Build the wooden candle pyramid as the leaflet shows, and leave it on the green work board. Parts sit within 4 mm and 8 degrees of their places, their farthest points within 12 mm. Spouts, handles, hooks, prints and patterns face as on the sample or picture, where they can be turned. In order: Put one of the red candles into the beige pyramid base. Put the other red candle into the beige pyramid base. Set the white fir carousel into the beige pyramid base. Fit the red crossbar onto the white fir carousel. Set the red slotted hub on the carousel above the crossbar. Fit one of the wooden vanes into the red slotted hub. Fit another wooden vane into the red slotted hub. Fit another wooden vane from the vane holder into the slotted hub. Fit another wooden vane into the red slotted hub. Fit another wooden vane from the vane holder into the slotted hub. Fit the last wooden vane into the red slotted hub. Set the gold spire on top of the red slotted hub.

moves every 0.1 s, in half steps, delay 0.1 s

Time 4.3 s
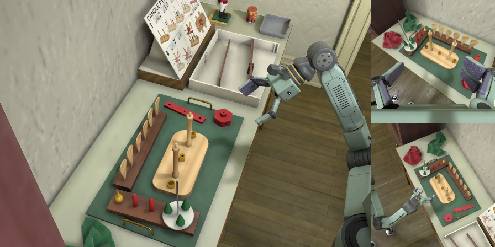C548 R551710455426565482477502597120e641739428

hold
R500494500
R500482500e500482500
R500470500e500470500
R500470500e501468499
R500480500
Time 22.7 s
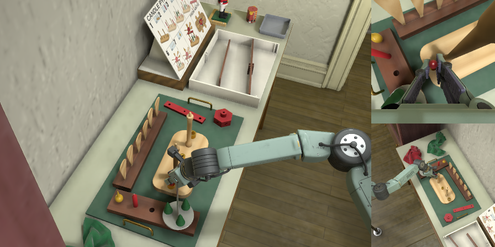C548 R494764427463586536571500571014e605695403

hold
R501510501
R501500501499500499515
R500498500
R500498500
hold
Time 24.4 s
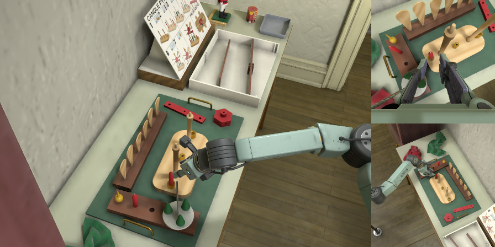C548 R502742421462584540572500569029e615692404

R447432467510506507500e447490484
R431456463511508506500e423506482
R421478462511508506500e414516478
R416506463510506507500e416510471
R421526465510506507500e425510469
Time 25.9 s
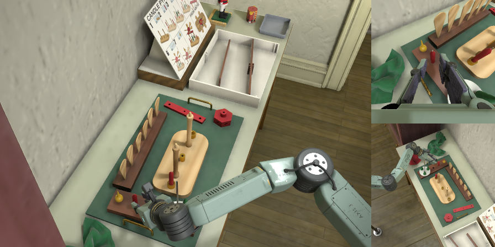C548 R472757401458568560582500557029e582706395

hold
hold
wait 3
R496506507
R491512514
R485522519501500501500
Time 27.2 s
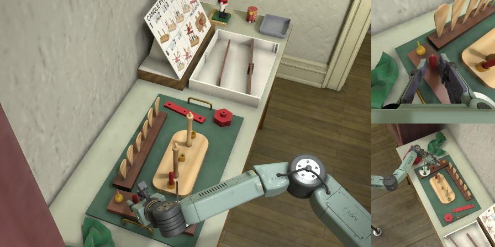C548 R467765407458568561582501557029e580712394

R497506506
hold
hold
R500498500500500500471
hold
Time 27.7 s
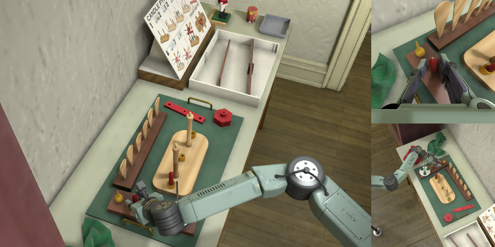C548 R467767409458567560582501557029e579713394

R500500500
hold
hold
hold
hold
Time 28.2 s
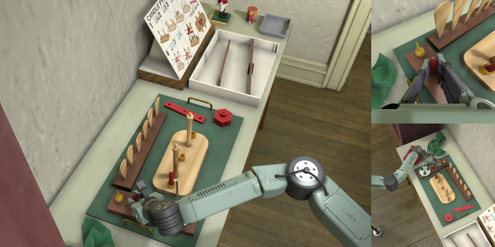C548 R467767409458567561582501557014e579713394

hold
hold
hold
R500494500
R500486500
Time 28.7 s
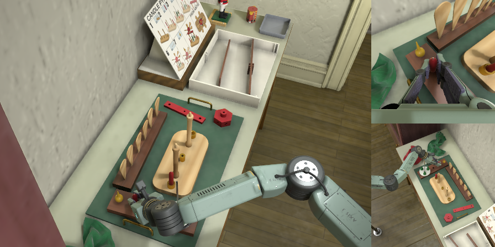C548 R466767409458567560582501557013e579713394

R500470500
R500456500
R500436500
R500416500
R500404500
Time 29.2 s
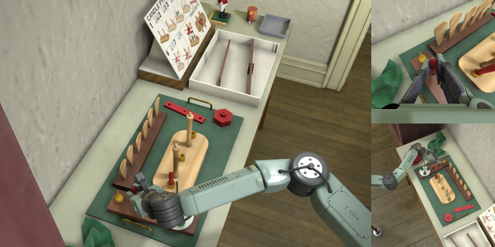C548 R466755409458568560582501557013e580708394

R503402503
R508406517500498500500
R518420537500498497500
R528436559500496497500
R537450575497492497500
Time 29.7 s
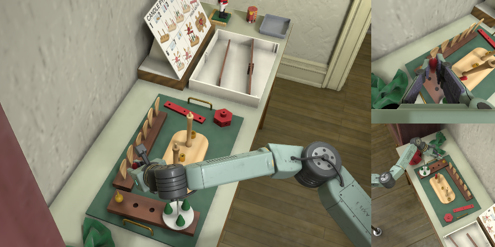C548 R469730414458568560582500558013e583697393

R542460584497492497500
R546462588497492497500
R545466587499492499500
R548470587497490500500
R549474588497490500500
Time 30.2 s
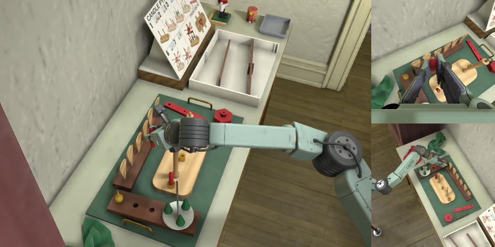C548 R481720437455570555577499564013e596694399

R552476591499490499500
R551482587499488499500
R553488587499488501500
R555498586499488501500
R556506584499486501500
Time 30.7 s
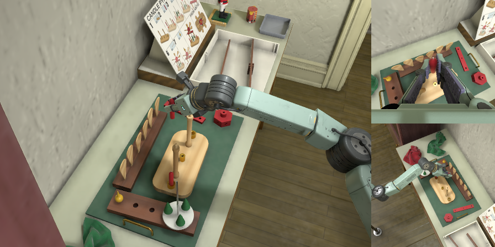C548 R497715463449572547568501573013e609697405

R555516580500484503500
R554528576500482503500
R549544564501480504500
R545562554501480504500
R535578538501478504500
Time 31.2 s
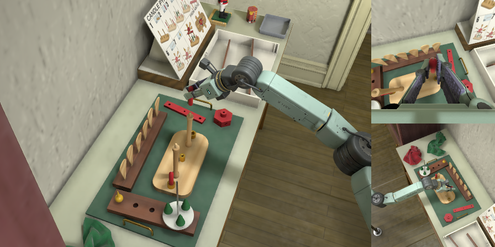C548 R511725483439570537554503584013e618708409

R525588521503478503500
R511594500504478502500
R502592487504480502500
R495584480503482500500
R491572478501486499500
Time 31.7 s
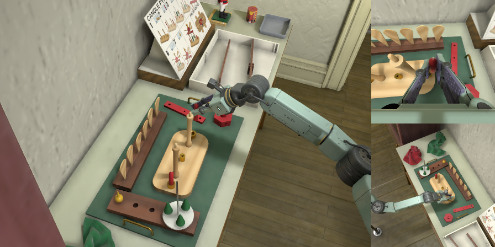C548 R514747484432568527538502592013e624722411

R491548481501490499500
R493526487
R497512494500498500500
hold
R500500500
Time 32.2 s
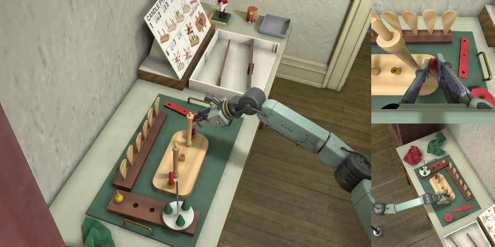C548 R513757480431568523532500595013e625729410

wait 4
R499500501501500499500
R496502501503500500500
R497506500
R500512500
R500512500
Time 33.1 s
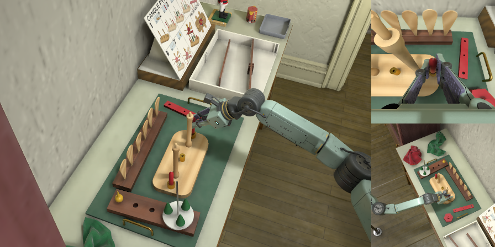C548 R512758480431568524532499595013e625730410

R499514501
R499518501
R500522500
R500528500
R499532501
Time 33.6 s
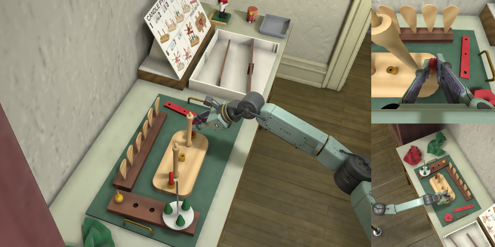C548 R512761480430567524532499595013e625731410

R499532501
R499528501
R499524501
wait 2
R500512500
R500502500500500497515
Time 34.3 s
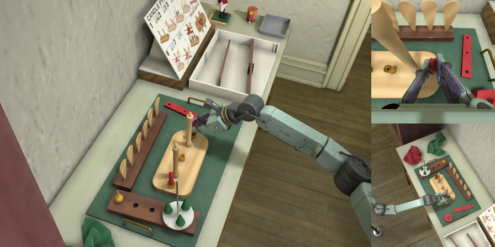C548 R512763480430567524532499595013e625733410

R500500500
hold
hold
hold
hold
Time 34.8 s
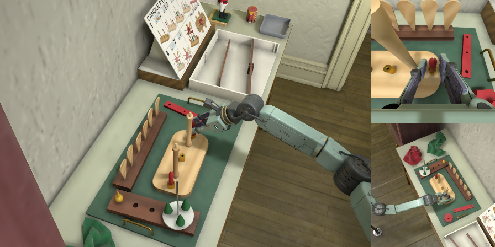C548 R512763480431568524532499595028e625733410

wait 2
R507492496
R516484494
R530470488
R540462479500500500493
R537458460499502499500
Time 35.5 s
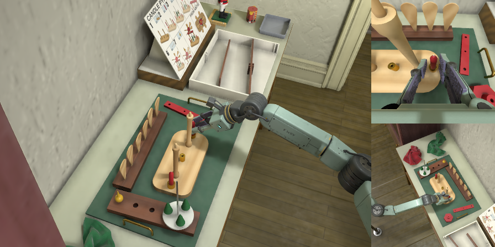C548 R515759479431568525532499595028e630731410

R530462442499506499500
R523466422500508500500
R516470409500510500500
R509468401499512499500
R504472401499512499500
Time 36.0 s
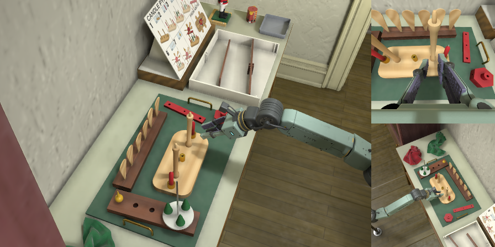C548 R523749461432568529538498592021e646726409

R501474401499514499500
R498474401497516500500
R492474403497516500500
R488476402496516498500
R484478400497518497500
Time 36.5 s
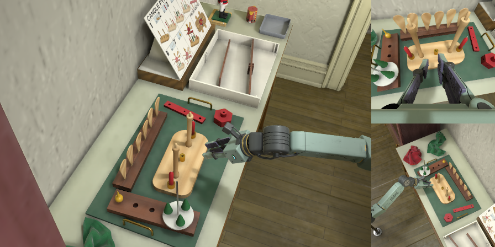C548 R523741432438569539552499585021e649715409

R481480403499518499500
R477482404499520499500
R472484406497522500500
R464488408497524500500
R458492416499526499500
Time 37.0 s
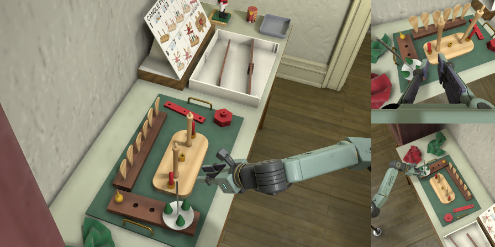C548 R517736406447570548568500574021e630705409

R452498430501526499500
R450502443501524499500
R462504465501518499500
R475502482501512499500
R487502495
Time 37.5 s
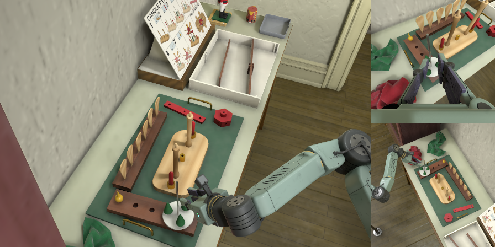C548 R506736391459570559581499559021e607699405

hold
hold
hold
hold
hold
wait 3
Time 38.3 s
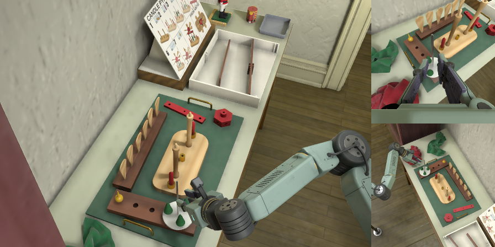C548 R505736390460570560582498557021e604698404

hold
R499502501
hold
R500500500
hold
R500500500
R496508507
R491516514
R484524521501500499500
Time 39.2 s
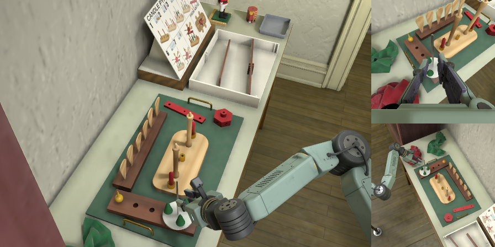C548 R504736391460570560582498557021e604699404

R479530528
R481534529
R482532528
R487522518
R491514511
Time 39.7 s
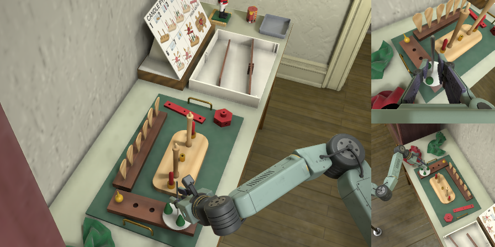C548 R499745399461570560582497557021e602704404

R497506506
hold
hold
R500500500500500500479
hold
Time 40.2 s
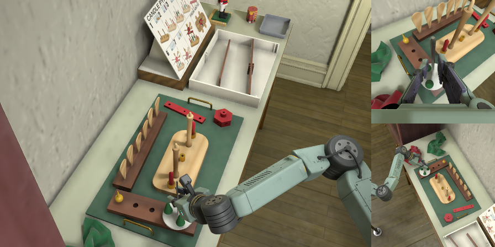C548 R498746400461569560582498557021e602704405

hold
hold
hold
hold
hold
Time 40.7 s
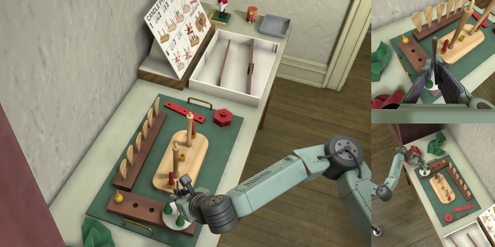C548 R498746400461570560582497557004e602704405

hold
hold
hold
R500494500
R500486500
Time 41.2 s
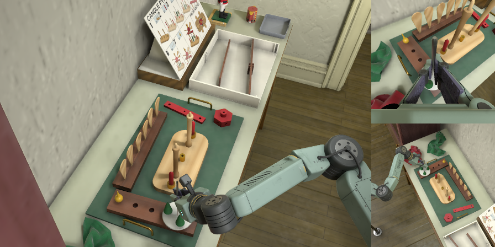C548 R498746400461569560582497557004e602704404

R500470500
R503458503500498500500
R514448515500492500500
R529446528500484500500
R548454540501480501500
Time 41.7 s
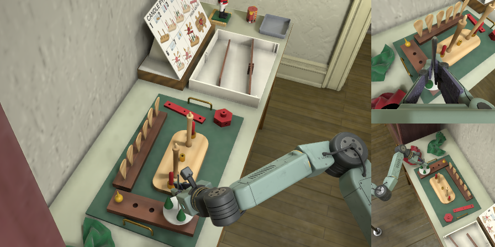C548 R499738401459570559581497559004e605700405

R563464548501476501500
R573474552500474500500
R577482554499474499500
R576490558499476499500
R570496563499476499500
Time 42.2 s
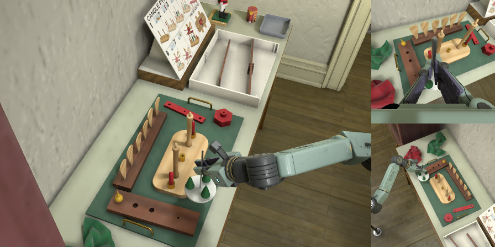C548 R517728414447569548565497576004e635703409

R558502571499472499500
R542506578500470500500
R511512580499472501500
R484516583499472501500
R453516573500474500500
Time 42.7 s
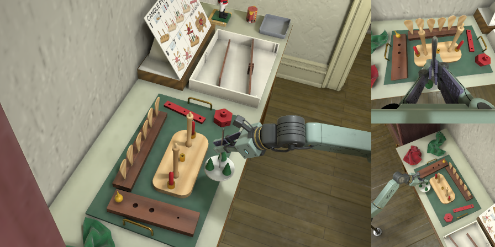C548 R529729433436570532544499590004e654714407

R431514564501478501500
R420512552503482503500
R419510542501484504500
R430508530500488503500
R441506522501492501500
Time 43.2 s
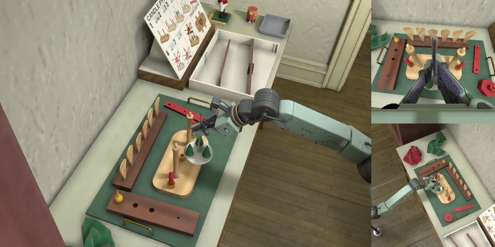C548 R512733450430569517524500597004e636720411

R458502514
R474500508501498501500
R489498502
hold
hold
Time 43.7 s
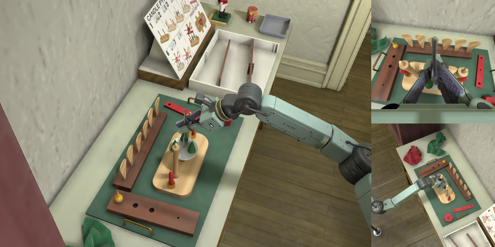C548 R502734454428568515520500598004e625720411

R500500500
hold
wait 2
R497502500501498499500
R497504500
R497508500503500500500
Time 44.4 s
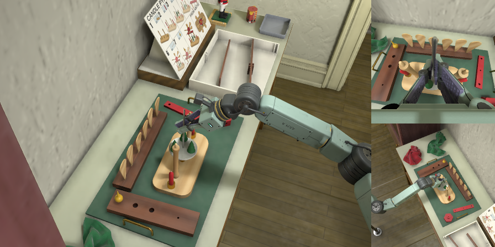C548 R502734454428568514519500598004e625720411

R500510500
R500510500
R500510500
R500514500
R500518500
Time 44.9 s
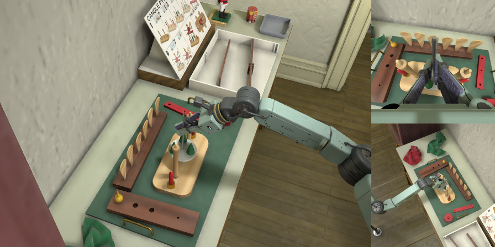C548 R502737454428568515520498598004e625721411

R500522500
R500522500
R500516500
R500510500
R500506500
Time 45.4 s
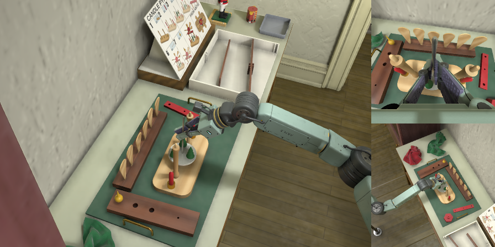C548 R502742454428568515520499598004e626724411

hold
hold
R500502500500500500515
hold
hold
hold
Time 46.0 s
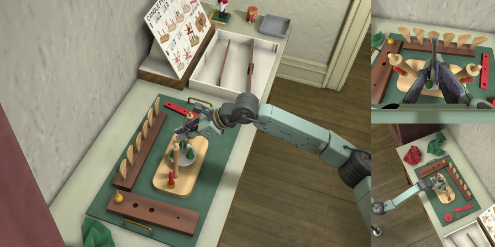C548 R502742454428568515520498598010e626725411

hold
hold
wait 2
R507492499
R516484496
R527472494
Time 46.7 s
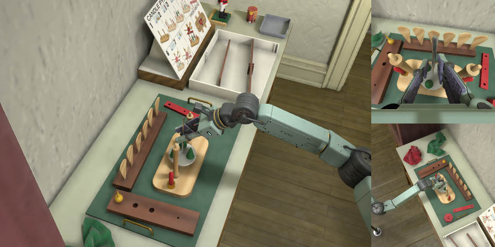C548 R503741454428568515520498598021e628724411

R539462492
R547450486499500499500
R550444481499500496519
R550440475497502494500
R551434469496502493500
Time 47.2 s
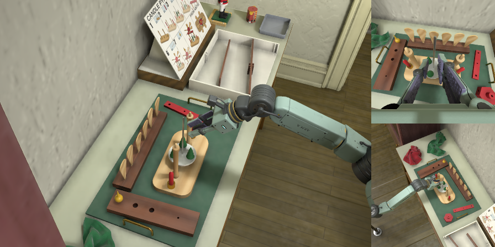C548 R514729450430569516520498598023e638717410

R547432465497502491500
R542434463496504490500
R535436462493506487500
R528438460493506487500
R523446463493506487500
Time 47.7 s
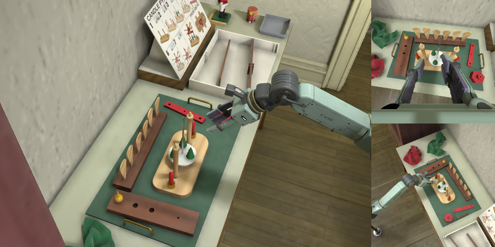C548 R525713441436575516524500597040e643706409

R518452467493504487500
R512466478496502490500
R508480488497502494500
R503492494
R500498497
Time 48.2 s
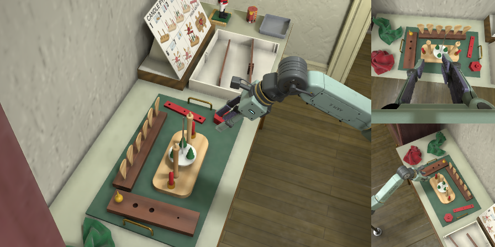C548 R530702434444581515528501596040e642695406

hold
hold
hold
B502497500
B504492500
B506487500
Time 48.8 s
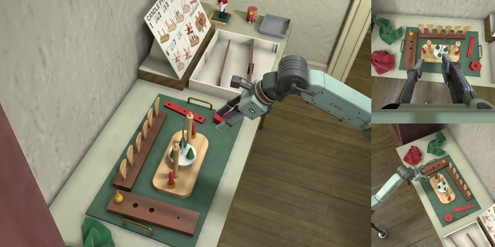C548 R530701434444581515528502596040e641695406

B509482500
B511477500
B514473500
B516469500
B517465500
